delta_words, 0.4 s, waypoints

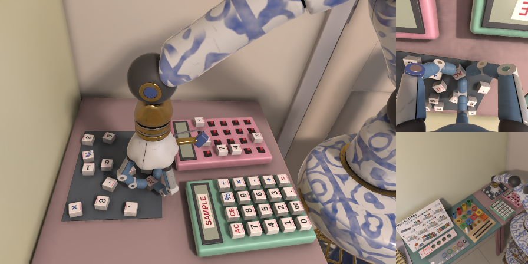R -38 490 375, 1 100 0, -27 1 -96, 22, tips 0 -20 133, 14 8 131, -17 11 133. Base. Camera 505, 7 67 74, 99 -11 0

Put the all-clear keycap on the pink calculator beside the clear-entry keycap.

R right 2 up 24 away 1 cw 1 close 3t500502499i500500500m502498499 B500500500
